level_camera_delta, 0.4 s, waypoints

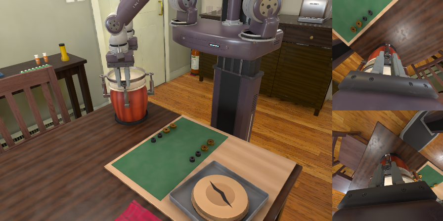R -186 377 1063, -2 100 -1, 100 2 3, 23. L -176 377 853, 1 100 0, -100 1 -3, 23. Base. Camera 597, -1 51 86, 100 3 0

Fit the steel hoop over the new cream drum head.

R500528501501500499477 L501528499499500501477 B500500500
